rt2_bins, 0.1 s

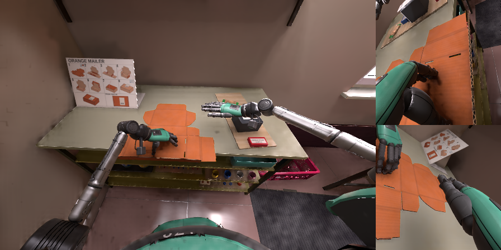R 533 -217 97, 20 28 -94, 56 75 35, 30, tips 56 104 75, 27 144 97, 4 154 102, -18 145 98, -40 123 85. L 456 58 17, 0 -2 -100, -33 95 -2, 96, tips 15 12 123, 21 -106 124, 4 -106 125, -13 -107 122, -28 -104 102. Base. Head -7 44. Camera 108 -10 549, 68 -9 -73, -12 -99 1

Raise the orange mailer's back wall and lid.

0 139 122 124 128 128 128 175 128 128 128 128 128 128 128 128 128 128 128 128 128 128 128 128 128 125 128 125 131 0 128 128 128 128 128 128 128 128 128 128 128 128 128 128 128 128 128 128 128 128
